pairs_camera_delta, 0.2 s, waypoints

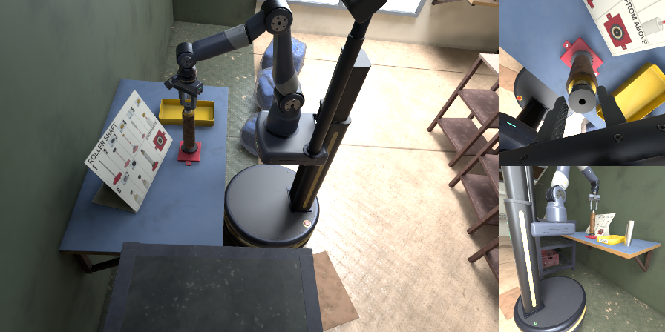R -247 -249 1374, -11 63 77, -88 -41 21, 42. Base. Camera 1938, 11 -63 -77

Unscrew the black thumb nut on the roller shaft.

position x=+0 y=+0 z=+1 rotation rx=-3.1 ry=+17.6 rz=+21.4 | base forward=+0 left=+0 turn_left=+0.0
